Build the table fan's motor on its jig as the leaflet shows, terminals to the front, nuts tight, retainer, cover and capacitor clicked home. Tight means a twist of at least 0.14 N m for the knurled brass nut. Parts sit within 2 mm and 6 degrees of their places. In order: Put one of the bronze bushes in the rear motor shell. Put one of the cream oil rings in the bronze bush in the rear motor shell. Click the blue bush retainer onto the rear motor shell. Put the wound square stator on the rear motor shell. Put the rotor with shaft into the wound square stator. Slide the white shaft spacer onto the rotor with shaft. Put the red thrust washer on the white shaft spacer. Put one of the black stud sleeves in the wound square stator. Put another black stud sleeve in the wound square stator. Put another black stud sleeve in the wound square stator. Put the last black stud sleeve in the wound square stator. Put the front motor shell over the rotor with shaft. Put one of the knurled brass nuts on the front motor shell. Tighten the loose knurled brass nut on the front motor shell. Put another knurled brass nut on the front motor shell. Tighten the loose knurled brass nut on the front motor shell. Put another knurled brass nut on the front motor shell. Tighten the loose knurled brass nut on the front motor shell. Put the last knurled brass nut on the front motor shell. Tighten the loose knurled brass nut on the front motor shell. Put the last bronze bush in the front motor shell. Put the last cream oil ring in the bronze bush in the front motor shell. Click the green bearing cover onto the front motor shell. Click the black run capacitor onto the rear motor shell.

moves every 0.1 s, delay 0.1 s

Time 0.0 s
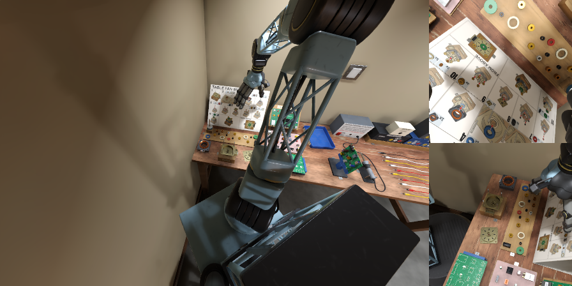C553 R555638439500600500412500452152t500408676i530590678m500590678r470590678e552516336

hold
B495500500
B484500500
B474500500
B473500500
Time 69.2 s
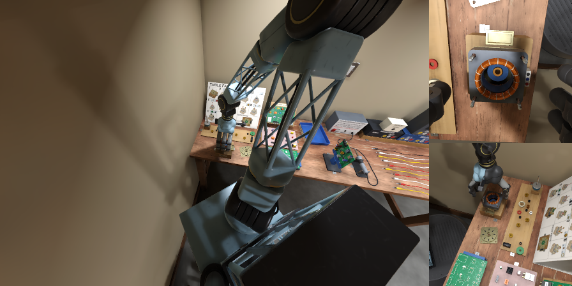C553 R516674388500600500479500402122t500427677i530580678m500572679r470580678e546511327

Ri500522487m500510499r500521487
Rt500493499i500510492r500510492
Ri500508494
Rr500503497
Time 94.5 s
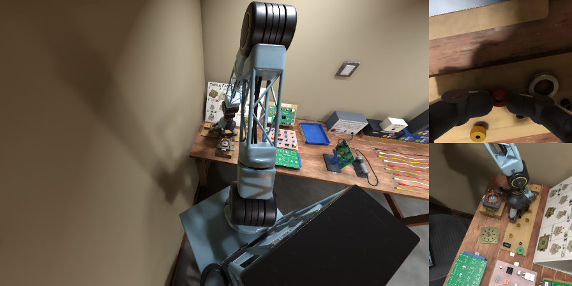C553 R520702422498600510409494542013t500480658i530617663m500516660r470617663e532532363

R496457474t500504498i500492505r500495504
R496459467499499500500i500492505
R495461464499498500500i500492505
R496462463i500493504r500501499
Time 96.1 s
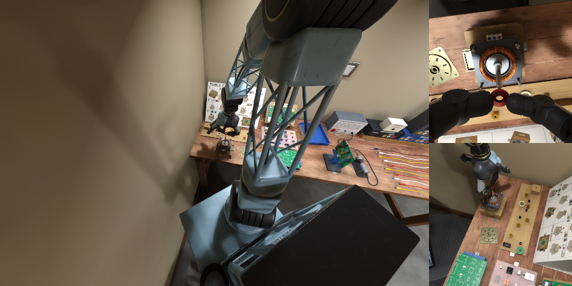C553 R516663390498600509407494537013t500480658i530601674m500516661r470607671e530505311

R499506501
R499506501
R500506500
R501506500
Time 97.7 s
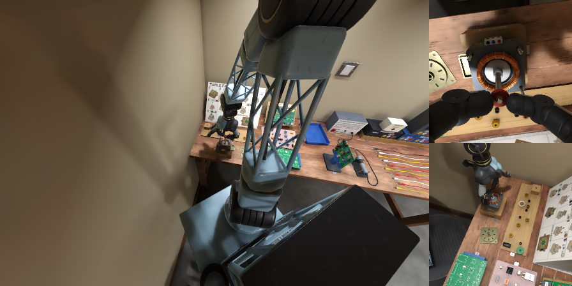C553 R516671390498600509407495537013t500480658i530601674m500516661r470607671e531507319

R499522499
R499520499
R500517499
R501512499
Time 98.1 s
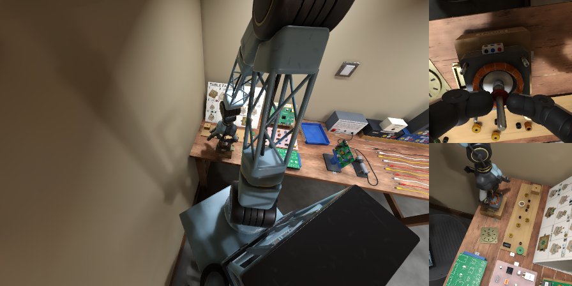C553 R515680389498600509407495537013t500480658i530601674m500516661r470607671e530510327

R500508499
R499504500
hold
R500500500
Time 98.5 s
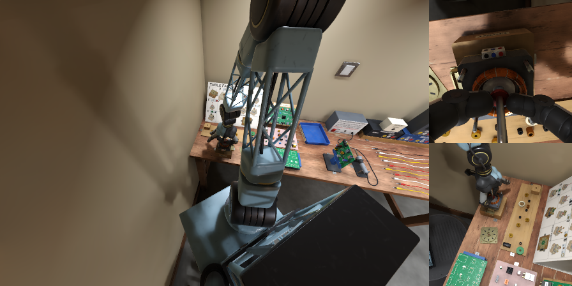C553 R515683389498600509407494537013t500480658i530601674m500516661r470607671e530512331

hold
Rt500503498m500496498r500503498
Rt500501499m500499499r500501499
Rt500499500m500501500r500501500
hold
Rt500498500m500501500r500502499
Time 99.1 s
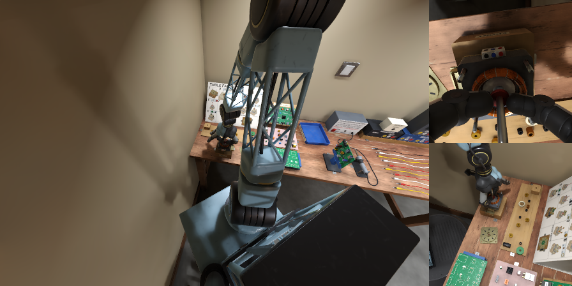C553 R515683389498600509407494537013t500480658i530601674m500516661r470605672e530512331

Rt500497500i500510494m500504500r500508494
Rt500498500i500515490r500513491
Ri500516490r500514489
R501497501i500514489r500511491
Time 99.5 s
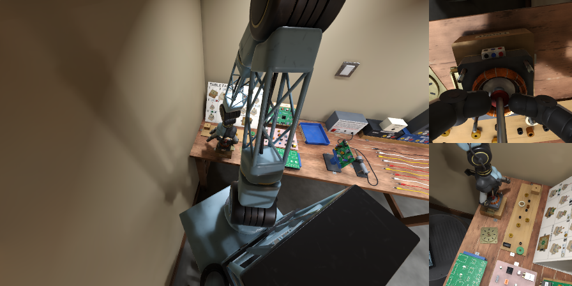C553 R515683389498600509407494537018t500478658i530608670m500519661r470612667e530512331

R503484507i500510492r500507494
R505473515500502500500i500507494
R509480527498510500500
R513496539496518500500r500501499
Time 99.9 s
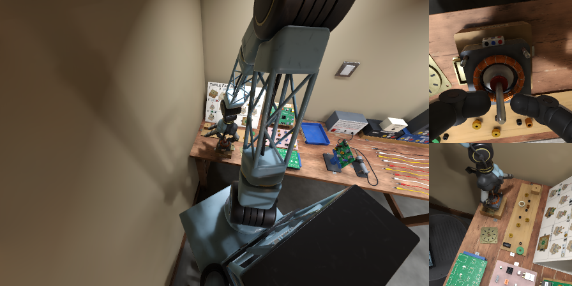C553 R517677392498600509408494538020t500478658i530623659m500521661r470623658e531510327

R516508550495522500500
R518511553495522500500
R517516550496521500500
R515524544497519500500
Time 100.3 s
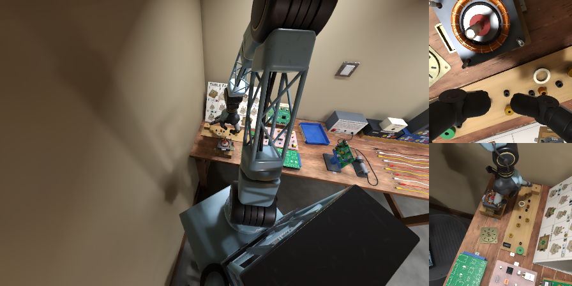C553 R523678411500600503423498563020t500478658i530624657m500521661r470624657e532516341

R510536529498512500500
R505544514
R501541504
R500531500
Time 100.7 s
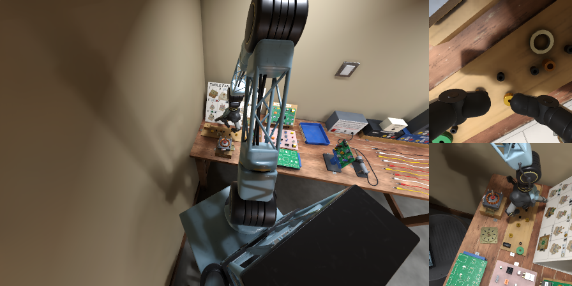C553 R528692424499600498436501577020t500478658i530624657m500521661r470624657e533528359

R500516499
R500505499
hold
hold
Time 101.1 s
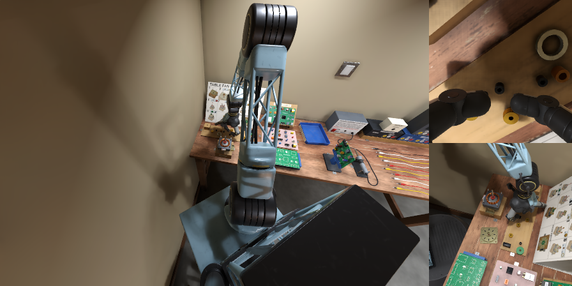C553 R528700424499600499435500576020t500478658i530624657m500521661r470624657e532533364

R500506500t500502500m500498500
R500511499t500501499m500498499
R500513499t500503499i500497503m500495498r500497503
R500510500t500503500i500501499m500497500r500501500
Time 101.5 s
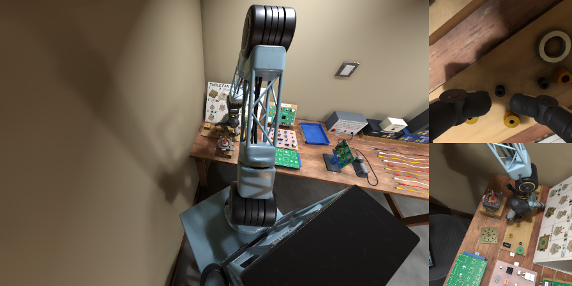C553 R528702424500600499435500576018t500478658i530624657m500519660r470624657e532534366

R500505500t500501499i500499500m500498499r500499501
Rt500500501i500501499m500500501r500501499
Rt500499500m500499500
Rt500502499i500502498m500496498r500499500
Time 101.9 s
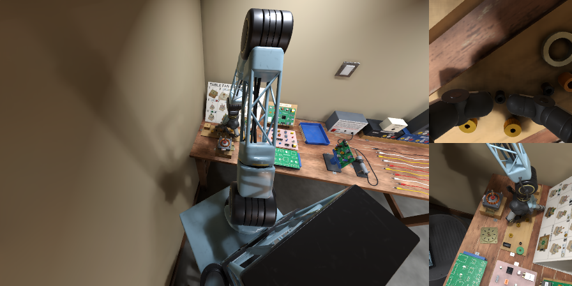C553 R528705424500600499435500576013t500480657i530620661m500516659r470623659e532535367

Rt500503500i500503497m500498500r500502498
Rt500505500i500503497m500496500
Rm500497501
Rt500504500m500496500
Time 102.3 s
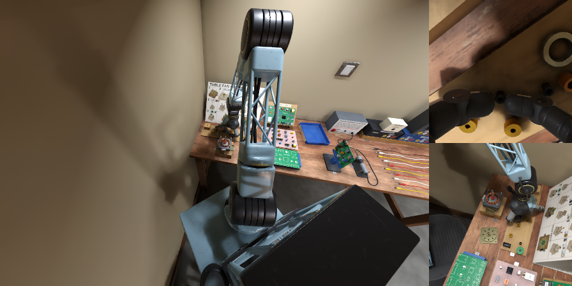C553 R528705424500600499435500576008t500482658i530620661m500514659r470620661e532535367

Rt500501500m500499500
Rt500500499i500503497m500498498r500502498
R500497500t500502498i500499501m500495497r500498501
R500483500i500496504r500495504
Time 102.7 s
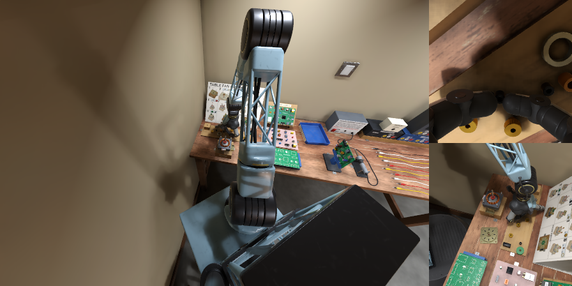C553 R528705424500600499435500576005t500484658i530621661m500512660r470621660e532535367

R500466499i500494504r500494504
R499455492i500494504r500497503
R499454482i500493505r500499501
R498462469500499500500i500492505
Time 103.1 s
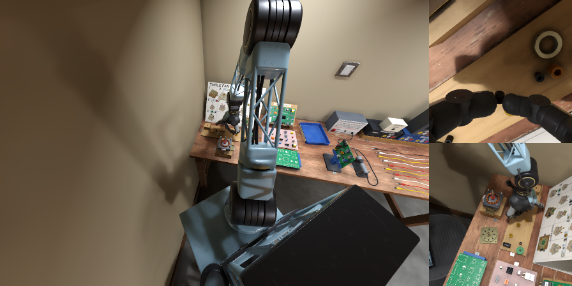C553 R527693423500600500435500576005t500484658i530614666m500512659r470611668e532528359

R497472458500498500500i500492505r500499500
R497479453499497500500
R497483456i500494503
R498489466499499500500r500495503
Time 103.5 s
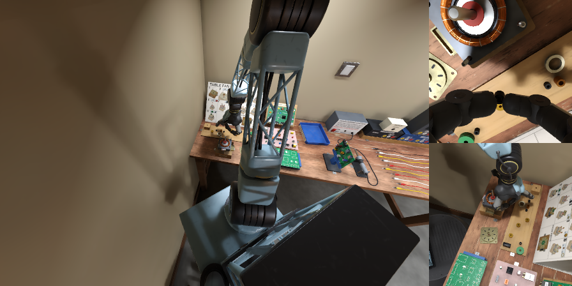C553 R526680407500600500433499574005t500484658i530606671m500512659r470610668e532516341

R499495477499499500500i500496502r500493504
R499499488
Rr500495503
Rr500495502
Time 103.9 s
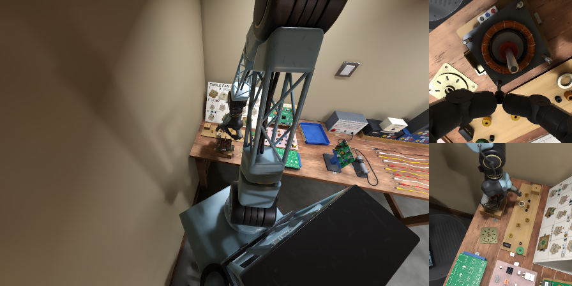C553 R526677396500600500432500574005t500484658i530601673m500512659r470604671e531512332

hold
hold
R500502500
R500504500
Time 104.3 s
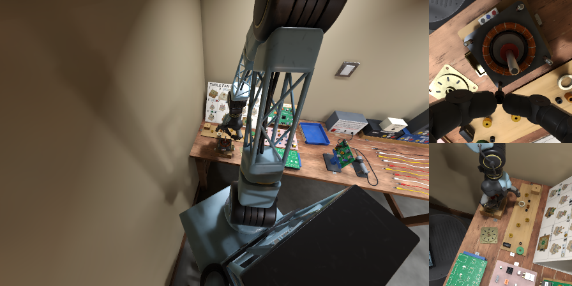C553 R526677396500600499432500573005t500484658i530601673m500512659r470599674e531512332

R500505500
R500505500
R500505500
R500505500
